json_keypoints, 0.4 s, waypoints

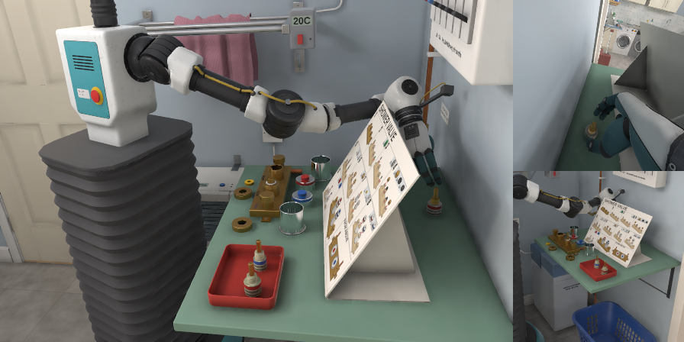R 246 -819 95, 8 -41 -91, -98 -21 1, 42, tips 14 18 125, 24 76 125, 7 75 125, -10 40 66, -22 39 60. Base. Camera -779 -1028 592, 73 53 -43, 56 -83 -7
{"arm": {"points": [235.7, -770.1, 204.0, 276.0, -812.5, 94.7, 215.0, -825.8, 95.1], "thumb": [14.5, 17.9, 124.6], "index": [24.2, 75.5, 124.9], "middle": [6.7, 75.1, 124.9], "ring": [-10.1, 40.2, 66.2], "little": [-21.6, 38.9, 59.6]}, "base": [0.0, 0.0, 0.000]}

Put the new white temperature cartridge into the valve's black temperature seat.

{"arm": {"points": [224.8, -779.5, 203.6, 264.7, -821.5, 94.0, 203.1, -833.3, 93.9], "thumb": [14.5, 18.0, 124.7], "index": [24.6, 75.6, 124.8], "middle": [6.6, 75.6, 125.7], "ring": [-10.2, 40.1, 65.7], "little": [-21.4, 38.9, 59.6]}, "base": [0.1, -0.1, 0.000]}
